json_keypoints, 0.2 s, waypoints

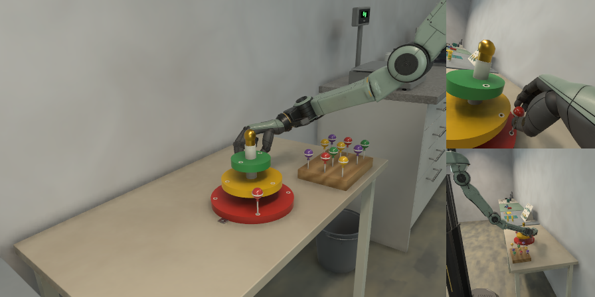R 629 360 93, -3 54 -84, 61 68 42, 21, tips 19 35 148, 31 75 149, 8 76 150, -14 52 68. Camera -224 1068 547, 76 -55 -35, -60 -80 -6
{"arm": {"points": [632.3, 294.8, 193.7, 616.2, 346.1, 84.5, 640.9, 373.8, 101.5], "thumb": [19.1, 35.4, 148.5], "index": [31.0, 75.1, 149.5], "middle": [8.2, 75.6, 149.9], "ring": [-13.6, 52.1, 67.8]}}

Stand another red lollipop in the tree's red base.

{"arm": {"points": [632.1, 294.7, 193.8, 613.9, 343.7, 83.1, 642.9, 376.2, 103.1], "thumb": [19.2, 31.2, 148.6], "index": [31.1, 79.5, 149.8], "middle": [8.2, 80.0, 150.1]}}
